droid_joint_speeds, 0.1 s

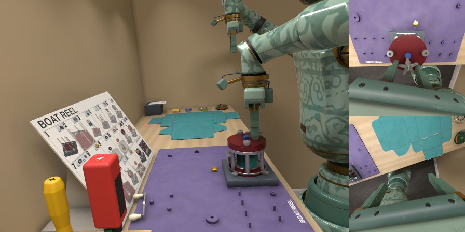R joints 143 52 -96 112 -104 133 -166, 391 -238 371, 0 0 -100, 0 -100 0, 110. L joints 127 67 -117 136 124 -97 88, 365 269 148, 0 0 -100, -14 -99 0, 45. Torso joints 267. Base. Camera 446 907 358, 21 -95 -24, -98 -19 -10

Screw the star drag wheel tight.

[0.01, 0.00, 0.01, 0.01, 0.00, 0.00, 0.01, 0.00, -0.25, 0.03, 0.31, -0.02, 0.06, -0.16, -1.89, 0.67, 0.000, 0.000, 0.000, 0.00]
